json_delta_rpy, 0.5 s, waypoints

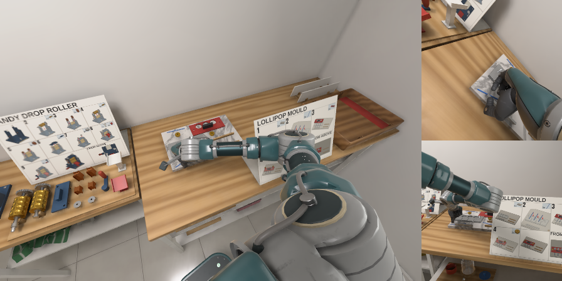R 523 -158 50, -1 -1 -100, 100 4 -1, 9, tips 17 29 106, 18 61 107, 6 44 74, -10 40 66, -22 39 59. Base. Head -34 51. Camera 116 -47 700, 52 -35 -78, -56 -83 0

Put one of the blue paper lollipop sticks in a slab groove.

{"arm": {"position": {"x": 6.7, "y": 10.8, "z": -15.7}, "rotation": {"roll": 0.4, "pitch": -0.1, "yaw": 5.4}, "grip": 0.06, "thumb": {"thumb_x": 0.1, "thumb_y": 2.7, "thumb_z": -0.2}, "index": {"index_x": -0.5, "index_y": 0.1, "index_z": 0.3}, "middle": {"middle_x": -0.5, "middle_y": 0.0, "middle_z": 0.3}, "ring": {"ring_x": -1.0, "ring_y": 0.0, "ring_z": 0.0}, "little": {"little_x": 0.5, "little_y": 0.0, "little_z": 0.5}}, "base": {"forward": -0.1, "left": -0.1, "turn_left": 0.0}}
